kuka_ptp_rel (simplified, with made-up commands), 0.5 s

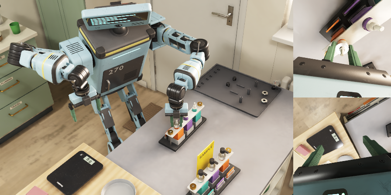R joints 9 125 25 116 123 -81 35, 403 -362 324, 0 0 -100, 0 100 0, 110. L joints 117 15 -101 82 -87 79 -149, 538 42 127, 1 0 -100, 59 81 1, 33. Torso joints 427. Base. Camera 1574 -738 1362, -67 40 -63, 55 83 -6

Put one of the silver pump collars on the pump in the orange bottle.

L: PTP_REL {A1 -0.32, A2 0.21, A3 0.41, A4 0.08, A5 -0.25, A6 0.09, A7 -11.07}
L: GRIP(0.0)
